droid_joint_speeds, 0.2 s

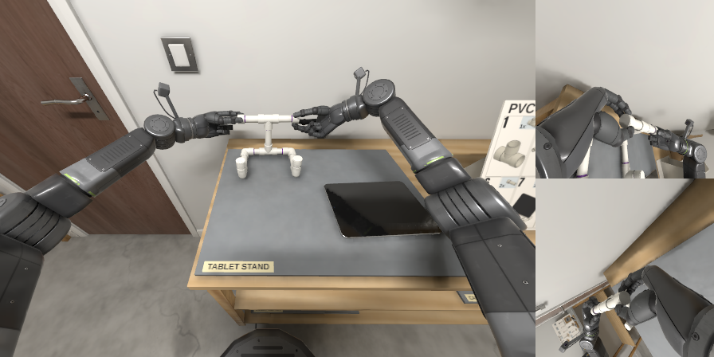R joints 87 28 -51 56 105 -71 94, 697 -89 147, 0 100 0, 48 0 -88, 20, tips 16 29 124, 24 64 125, 6 63 125, -10 43 56, -22 41 51. L joints 86 40 -72 73 135 -28 44, 694 89 148, 0 -100 1, -96 0 28, 20, tips 15 -29 124, 24 -63 125, 6 -64 125, -10 -43 56, -22 -41 51. Torso joints 177. Base. Head 0 35. Camera 170 0 410, 71 0 -71, 0 -100 0

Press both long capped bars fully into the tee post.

[0.00, 0.00, 0.00, 0.00, 0.00, 0.00, 0.00, 0.75, -0.002, -0.045, 0.009, 0.005, 0.030, 0.006, 0.000, 0.030, 0.007, 0.000, 0.000, 0.000, 0.000, 0.000, 0.000, 0.00, 0.00, 0.00, 0.00, 0.00, 0.00, 0.00, 0.76, -0.003, 0.039, 0.006, 0.002, -0.024, 0.003, 0.000, -0.026, 0.005, 0.000, 0.000, 0.000, 0.000, 0.000, 0.000, 0.000, 0.000, 0.000, 0.00, 0.00, 0.00]
